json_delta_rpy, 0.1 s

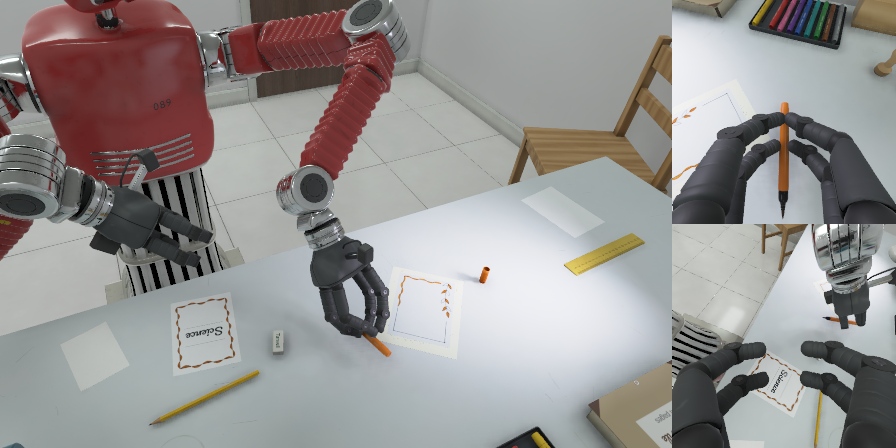R 547 26 179, -9 66 -74, 91 36 22, 33, tips 18 -25 130, 18 25 131, -18 25 131, -18 -25 131. L 710 247 53, 64 19 -74, 29 -96 0, 0, tips 18 7 146, 18 -6 146, -18 -11 147, -18 12 147. Camera 1094 -12 675, -67 34 -66, 42 90 3

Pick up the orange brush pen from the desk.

{"right": {"grip": 0.27}, "left": {"position": {"x": -4.6, "y": -1.9, "z": 0.2}, "rotation": {"roll": 0.0, "pitch": 0.0, "yaw": -2.0}}}
